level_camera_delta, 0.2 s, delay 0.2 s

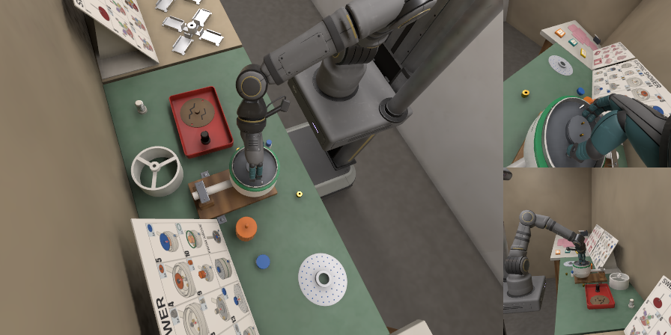R 44 671 282, 2 100 0, 0 0 -100, 49, tips 13 7 105, 20 69 105, 6 69 105. Base. Camera 804, 5 92 38, 100 -5 0

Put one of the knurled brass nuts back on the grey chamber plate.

R492438520500521501509t500497500i500505500m500506500 B500500500
